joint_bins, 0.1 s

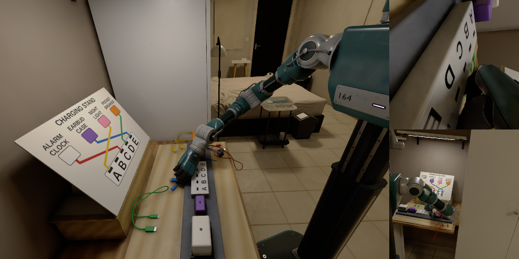R joints 9 50 -31 96 -130 26 123, 550 -254 26, 60 -25 -76, 40 92 1, 4, tips 12 32 125, 16 58 126, 6 44 64, -10 42 58, -22 41 53. Torso joints 841. Base. Camera 628 282 556, -25 -84 -49, -95 31 -5

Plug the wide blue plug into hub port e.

128 128 128 128 128 128 128 0 128 128 128 128 128 128 128 128 128 128 128 128 128 128 128 128 128 128 128
